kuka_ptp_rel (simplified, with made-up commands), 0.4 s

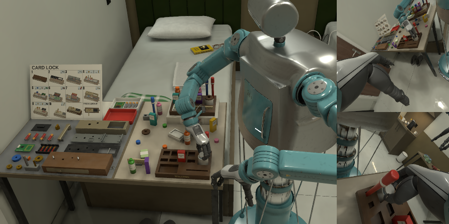R joints 36 42 -59 116 72 -64 -41, 317 -90 869, -1 1 -100, -11 99 1, 30, tips 15 23 125, 24 68 126, 7 68 125. L joints 65 87 -63 122 106 -56 -34, 376 305 1045, 0 0 -100, -47 88 0, 96, tips 15 12 123, 21 -106 124, 4 -106 125. Torso joints 361. Base. Camera 728 971 1854, -21 -80 -55, -95 31 -9

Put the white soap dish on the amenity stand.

R: PTP_REL {A1 0.58, A2 0.74, A3 0.72, A4 1.63, A5 0.46, A6 -0.79, A7 1.52}
R: GRIP(37.3)
R: SET_thumb({thumb_x 0.0, thumb_y -2.4, thumb_z 0.0})
R: SET_index({index_x -0.2, index_y 2.4, index_z 0.2})
R: SET_middle({middle_x 0.0, middle_y 2.4, middle_z 0.0})
